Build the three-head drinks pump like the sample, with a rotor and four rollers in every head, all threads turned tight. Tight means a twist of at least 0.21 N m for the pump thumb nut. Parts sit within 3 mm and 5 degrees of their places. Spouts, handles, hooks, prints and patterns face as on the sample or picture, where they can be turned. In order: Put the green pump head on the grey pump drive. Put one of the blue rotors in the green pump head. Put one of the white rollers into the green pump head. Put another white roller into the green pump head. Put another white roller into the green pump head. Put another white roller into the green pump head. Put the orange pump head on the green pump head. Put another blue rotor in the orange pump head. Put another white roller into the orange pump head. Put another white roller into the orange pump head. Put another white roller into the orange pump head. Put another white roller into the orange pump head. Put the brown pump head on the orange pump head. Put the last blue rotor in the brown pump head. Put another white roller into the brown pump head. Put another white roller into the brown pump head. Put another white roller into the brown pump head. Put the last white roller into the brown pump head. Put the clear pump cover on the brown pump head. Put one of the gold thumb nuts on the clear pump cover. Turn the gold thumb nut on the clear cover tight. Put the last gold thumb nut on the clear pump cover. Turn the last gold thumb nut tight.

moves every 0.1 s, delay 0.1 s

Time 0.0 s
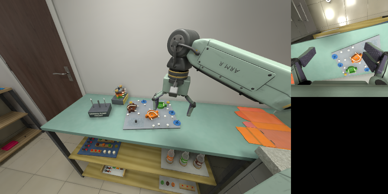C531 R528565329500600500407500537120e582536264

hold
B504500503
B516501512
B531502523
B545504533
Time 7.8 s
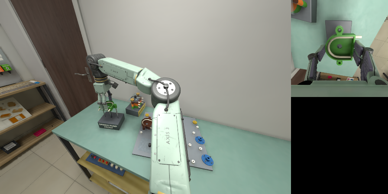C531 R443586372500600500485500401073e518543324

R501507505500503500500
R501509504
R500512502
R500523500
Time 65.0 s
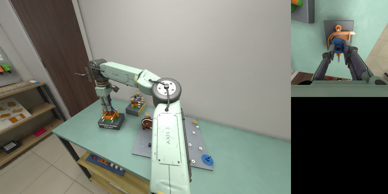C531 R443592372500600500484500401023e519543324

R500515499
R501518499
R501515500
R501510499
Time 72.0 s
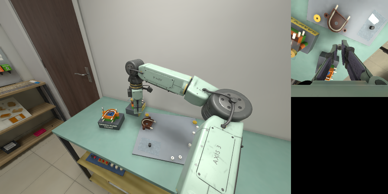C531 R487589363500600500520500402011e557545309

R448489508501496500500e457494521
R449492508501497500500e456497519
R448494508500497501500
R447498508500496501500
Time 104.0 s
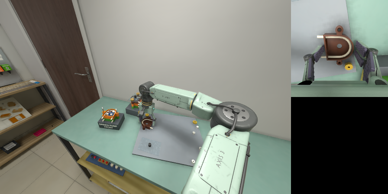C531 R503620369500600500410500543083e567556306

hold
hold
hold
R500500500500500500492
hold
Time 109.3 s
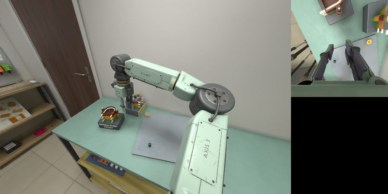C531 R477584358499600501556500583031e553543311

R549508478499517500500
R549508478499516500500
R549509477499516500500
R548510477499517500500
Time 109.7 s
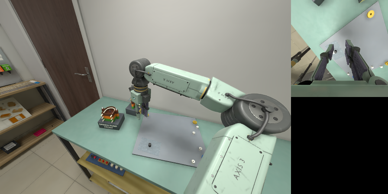C531 R498587348500600501575500566031e570544295

R548511478499517500500
R547511478499516500500
R548512478499517499500
R548513478500517499500
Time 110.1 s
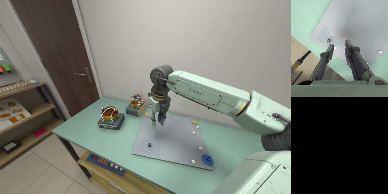C531 R519592338499600500589500546032e584547276

R548513478500517500500
R547513478499516500500
R548514478499516499500
R547515478500516499500e505506453
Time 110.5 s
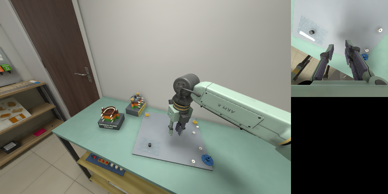C531 R539597329499600500598501522031e591552256

R545516478500516500500e502506455
R546517479499517500500
R545518480499517500500
R543520480500516499500
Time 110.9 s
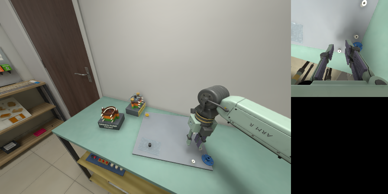C531 R560604319499600500600501497031e593556236

R537521482500514499500
R527519487500511499500
R515514493500507499500
R506507498
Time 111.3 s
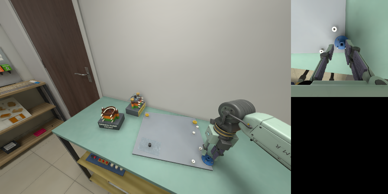C531 R575613312500600500597500476032e593561223

R501501500
hold
hold
hold
R500505500
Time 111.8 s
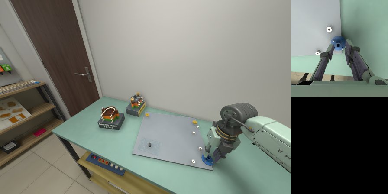C531 R577615311500600500597500474032e593561223

R500511500500501500500
R500513500
R500511500500500500486
R500507500
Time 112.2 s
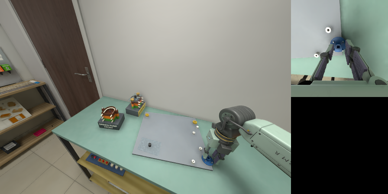C531 R577618311500600500596500473032e593563222

hold
R500501500
hold
hold
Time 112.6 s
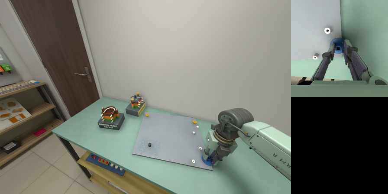C531 R577620311500600500596500474024e593564222

R500500500500500500492
hold
hold
R498490501500501500500
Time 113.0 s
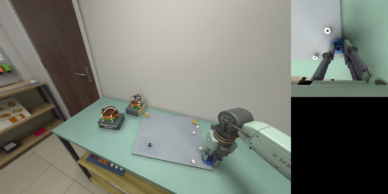C531 R577620311500600500596500474023e593564222

R494480503500503500500
R480475509500508500500
R467476515500512501500
R458479519500513501500
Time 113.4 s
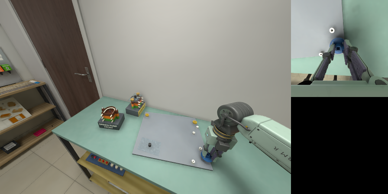C531 R573613313500600500595500468023e592559225

R455481521500514500500e497478535
R453483522500515500500e500490542
R453484521500515501500e500495543
R452485522500515501500e499499547
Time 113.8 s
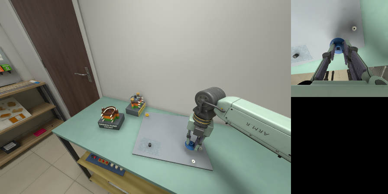C531 R554605322501600500586499449023e592551240

R453485522500515500500e494495548
R452486523500515500500e491497551
R452487522501515501500e486494549
R451488522501515501500e484498550
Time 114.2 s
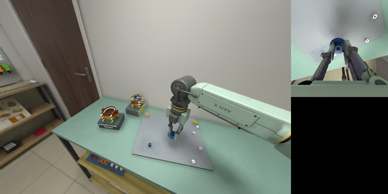C531 R533598331501600499572499431023e589548262

R451487522501516501500e479495550
R452488522500515500500e476497549
R453489522500515500500e472494545
R452490523501515500500e469496544
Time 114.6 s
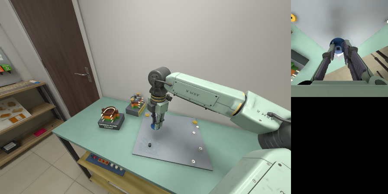C531 R512593341500600500555499416023e580546283

R451490523501515501500e467498542
R451491522501515501500e463494537
R451490522501515500500e460496536
R451490522501515500500e458501536
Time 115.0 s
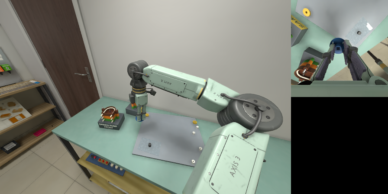C531 R491588350500600500535500406023e565544301

R452493522500515501500e457499530
R452494523500515501500e454493524
R451494523501515500500e453492520
R451496523501515500500e451495518
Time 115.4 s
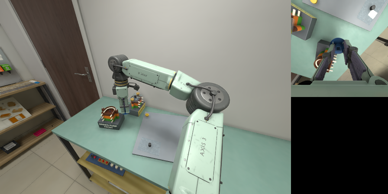C531 R470585360500600499513499401023e545543315

R451499523501514500500e450499517
R457504520501513501500
R463509517501512501500
R478516512501508500500
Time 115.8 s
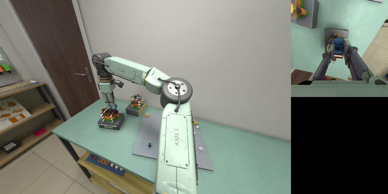C531 R449584369500600499492499400023e524542323

R492518506501504500500
R499512502
R501504500
hold
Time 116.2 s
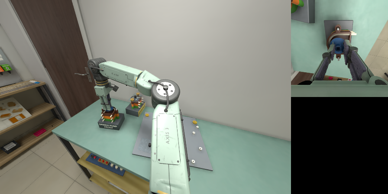C531 R443591372500600500483500401023e518545325

hold
R501503500
R501506500
R501508500
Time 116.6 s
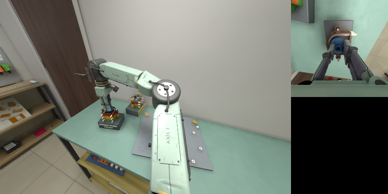C531 R443591372500600500484500401023e518545325

R501508499
R501507499
R500507500
R500508500
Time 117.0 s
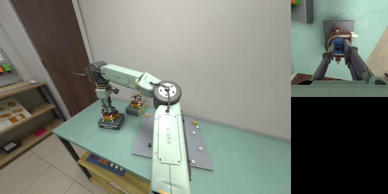C531 R443594372500600500484500401023e520546325

R501509500
R501505500
hold
hold
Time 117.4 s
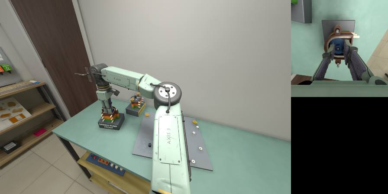C531 R443597372500600500484500401023e520547326

hold
R501501499500500500510
R501501499500500500506
R500500500
hold
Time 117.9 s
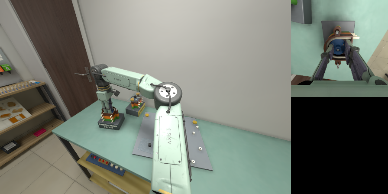C531 R444598372500600500484500401029e521547326

R500497500
R500484499
R502471498500500500491
R510471494
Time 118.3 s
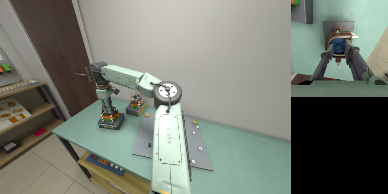C531 R444593372500600500484500401028e520546325

R521481489
R534489482
R544495476
R549500472e552497479
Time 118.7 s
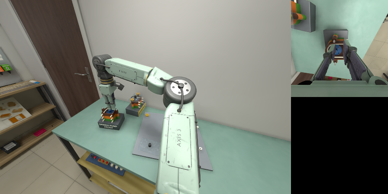C531 R454585366500600501484500401020e528541321

R550504472e552501476
R550508472e550503474
R551509472e548504471
R550510472e546507469
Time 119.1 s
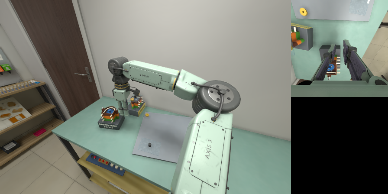C531 R476587354500600501484501401020e551540310

R548511473e543509467
R548512473e541511465
R550513473e540514462
R549514473e537517460
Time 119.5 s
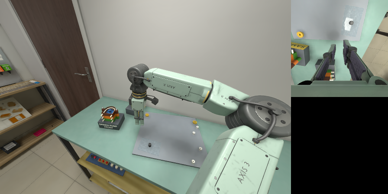C531 R497592342499600501484501401020e570544296

R548515474e533518458
R548515474e531519455
R548515473e528522453
R549516473e524520449
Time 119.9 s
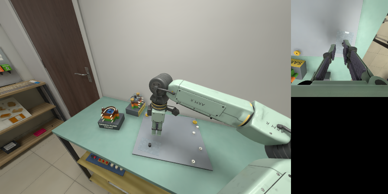C531 R518598331499600501484501401020e585551277

R547516474e516507443
R547518474e512507440
R547518474e510517445
R547520474e506520447
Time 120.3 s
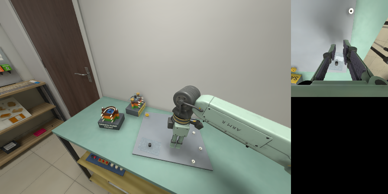C531 R538605319499600500484500401020e594557252

R544521475e499508447
R535520480e496503457
R525517486e497507472
R513510493
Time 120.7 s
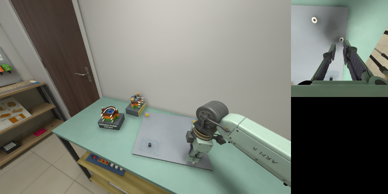C531 R555614310499600500484500401020e595563230

R504503498500500499500
hold
hold
R500506500
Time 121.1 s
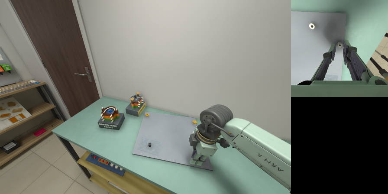C531 R557615309500600500484500401020e594565227

R500510500
R500510501
R500507501500500500488
R500505500
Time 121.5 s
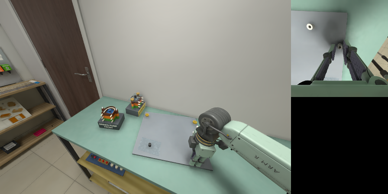C531 R557619309500600500484500401020e595566227

R500503500
R500501500
hold
hold
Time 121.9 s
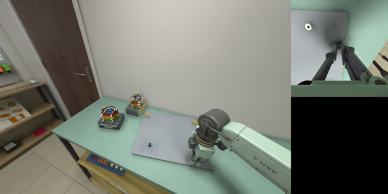C531 R557620309500600500484500401011e595567227

R500500500500500500497
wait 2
R497490502
R492479505500499500500
R478474513500496500500
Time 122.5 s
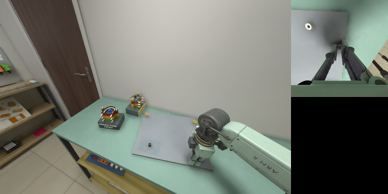C531 R556619309500600500484500401011e595566227

R464475522500494500500
R457478526500493500500e497480553
R455479528500492500500
R456481528500493501500
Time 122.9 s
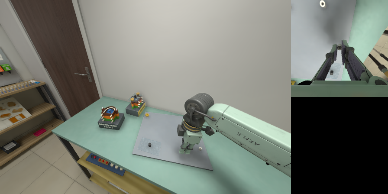C531 R543608317500600500492500400011e594557243

R455482528500493501500
R454482528500493501500
R454483527501493500500e478485550
R454484528501493500500e478497554
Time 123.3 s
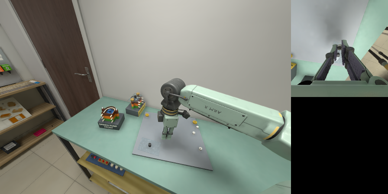C531 R524600329500600499502499400011e587548266

R455485528500493501500e476504555
R454485529500492501500e471499551
R453486529501492500500e465492545
R454486528501493500500e462490540
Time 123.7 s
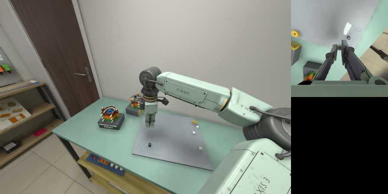C531 R503593341500600499514499401011e576546290

R453487529501493500500e460492538
R453488530501493501500
R454489529501493501500
R453490530501492500500
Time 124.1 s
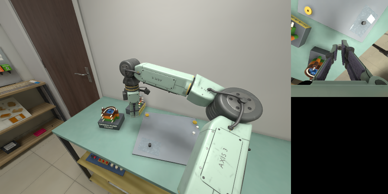C531 R483587354500600499524499403011e558543307

R453492529501493500500
R453495529501493500500
R453498530501493501500
R457505528501493501500
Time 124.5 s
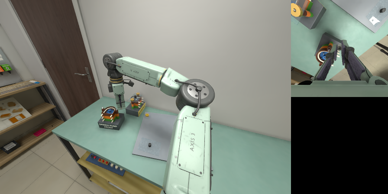C531 R463583366501600499535499406011e536542319

R466512523501494500500
R479517515501496500500
R492518507
R500513502501499501500
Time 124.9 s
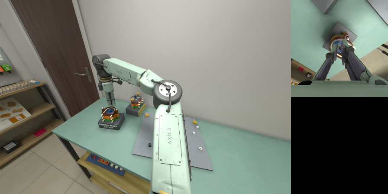C531 R447587375501600499543499410011e519545325

hold
hold
hold
R500504501
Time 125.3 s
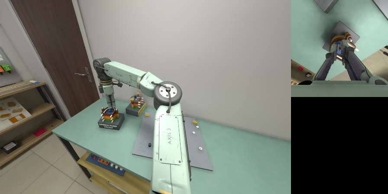C531 R447591376500600500543500410011e520547326

R500508501
R500509501e501507503
R501507500
R500504500
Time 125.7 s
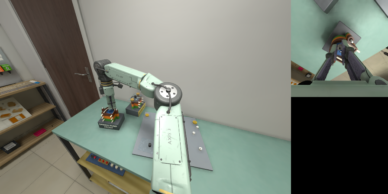C531 R447593376500600500543500410011e521548326

R500501500
hold
hold
R500500500500500500506
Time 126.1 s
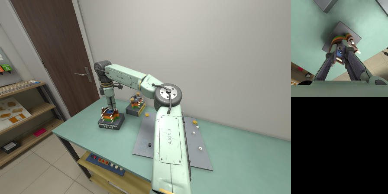C531 R447594376500600500543500410011e521549326

hold
hold
hold
R501498500
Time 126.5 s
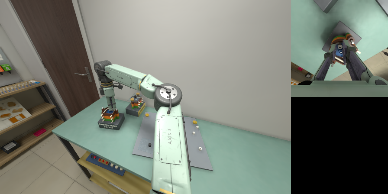C531 R447594376500600500543500410017e521549326

R502488500
R505478499500500500504
R516478496
R530483494
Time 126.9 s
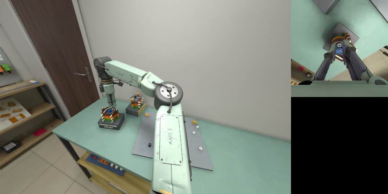C531 R449588376500600500543500410019e521547325

R543491491
R551498489
R555503488
R556505488
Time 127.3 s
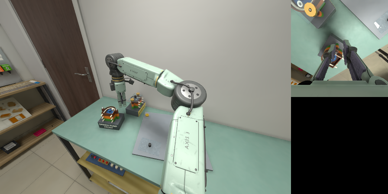C531 R468585372500600501543501410021e536544320

R553507489e544507479
R554509489e543510477
R555511489e541510475
R553511489e537509474
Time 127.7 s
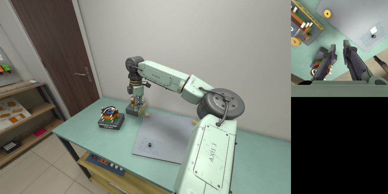C531 R491588367499600501543501410021e556546310

R553512489e536510472
R553513488e533511471
R552514488e530512470
R552514489e528512469
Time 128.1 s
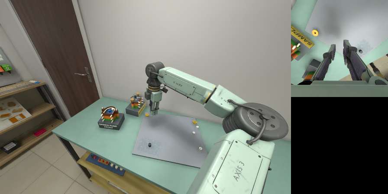C531 R514594362499600500543501410021e572551298

R554514489e526513469
R552514489e523514470
R553516489
R551517489
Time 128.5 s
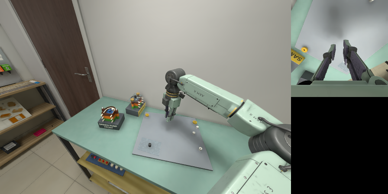C531 R537600357499600500543501410021e584557284

R552517489
R552518489
R551519489
R547520490
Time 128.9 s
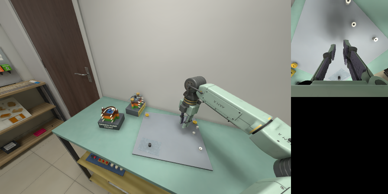C531 R560608352499600500543500410021e591563271

R539520492
R527517495
R513510497
hold
